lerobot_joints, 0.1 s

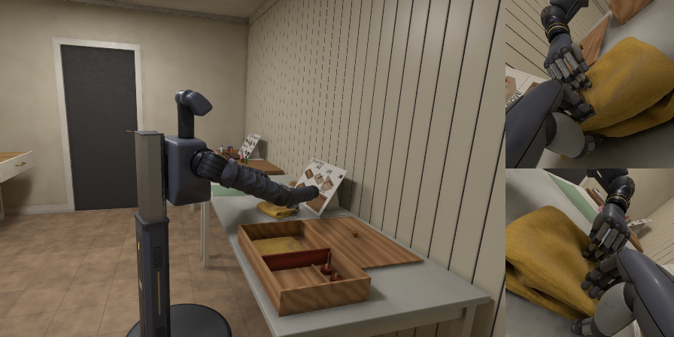R joints 63 15 -63 41 116 -62 -86, 660 -31 29, 11 34 -93, 3 94 35, 37, tips 13 5 124, 21 59 125, 4 54 125, -12 56 122, -28 56 109. L joints 68 22 -81 40 138 -61 -96, 658 90 23, 11 -36 -93, -3 93 -36, 14, tips 15 -28 125, 21 -59 126, 4 -56 126, -13 -56 122, -28 -57 109. Torso joints 662. Base. Camera -450 -1250 605, 55 81 -21, 83 -56 4
{"right_j1.pos": 63.3, "right_j2.pos": 15.2, "right_j3.pos": -63.3, "right_j4.pos": 41.2, "right_j5.pos": 116.0, "right_j6.pos": -61.5, "right_j7.pos": -86.1, "right_grip.pos": 38, "right_thumb_x.pos": 12.6, "right_thumb_y.pos": 4.8, "right_thumb_z.pos": 123.9, "right_index_x.pos": 20.8, "right_index_y.pos": 59.0, "right_index_z.pos": 124.9, "right_middle_x.pos": 3.7, "right_middle_y.pos": 54.5, "right_middle_z.pos": 125.2, "right_ring_x.pos": -12.4, "right_ring_y.pos": 55.7, "right_ring_z.pos": 121.8, "right_little_x.pos": -28.1, "right_little_y.pos": 56.2, "right_little_z.pos": 109.2, "left_j1.pos": 68.1, "left_j2.pos": 22.3, "left_j3.pos": -80.7, "left_j4.pos": 40.1, "left_j5.pos": 138.2, "left_j6.pos": -61.3, "left_j7.pos": -96.1, "left_grip.pos": 15, "left_thumb_x.pos": 14.6, "left_thumb_y.pos": -28.0, "left_thumb_z.pos": 124.8, "left_index_x.pos": 20.5, "left_index_y.pos": -59.1, "left_index_z.pos": 126.0, "left_middle_x.pos": 3.9, "left_middle_y.pos": -55.7, "left_middle_z.pos": 126.2, "left_ring_x.pos": -12.5, "left_ring_y.pos": -55.8, "left_ring_z.pos": 121.7, "left_little_x.pos": -27.8, "left_little_y.pos": -56.6, "left_little_z.pos": 109.3, "t1.pos": 662.2, "forward.pos": 0.0, "left.pos": 0.0, "turn_left.pos": 0.0}

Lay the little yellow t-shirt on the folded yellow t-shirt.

{"right_j1.pos": 62.6, "right_j2.pos": 12.9, "right_j3.pos": -62.0, "right_j4.pos": 36.5, "right_j5.pos": 117.5, "right_j6.pos": -62.9, "right_j7.pos": -89.8, "right_grip.pos": 32, "right_thumb_x.pos": 14.8, "right_thumb_y.pos": 7.5, "right_thumb_z.pos": 124.4, "right_index_x.pos": 20.8, "right_index_y.pos": 55.1, "right_index_z.pos": 125.0, "right_middle_x.pos": 3.7, "right_middle_y.pos": 49.5, "right_middle_z.pos": 125.3, "right_ring_x.pos": -12.4, "right_ring_y.pos": 50.7, "right_ring_z.pos": 121.7, "right_little_x.pos": -27.1, "right_little_y.pos": 51.2, "right_little_z.pos": 109.2, "left_j1.pos": 67.7, "left_j2.pos": 21.0, "left_j3.pos": -79.7, "left_j4.pos": 37.8, "left_j5.pos": 138.0, "left_j6.pos": -62.4, "left_j7.pos": -96.6, "left_grip.pos": 0, "left_thumb_x.pos": 14.5, "left_thumb_y.pos": -34.9, "left_thumb_z.pos": 123.8, "left_index_x.pos": 20.5, "left_index_y.pos": -52.1, "left_index_z.pos": 124.9, "left_middle_x.pos": 3.9, "left_middle_y.pos": -48.8, "left_middle_z.pos": 125.1, "left_ring_x.pos": -12.5, "left_ring_y.pos": -50.8, "left_ring_z.pos": 121.7, "left_little_x.pos": -27.8, "left_little_y.pos": -51.6, "left_little_z.pos": 109.3, "t1.pos": 661.3, "forward.pos": 0.1, "left.pos": 0.0, "turn_left.pos": 0.0}
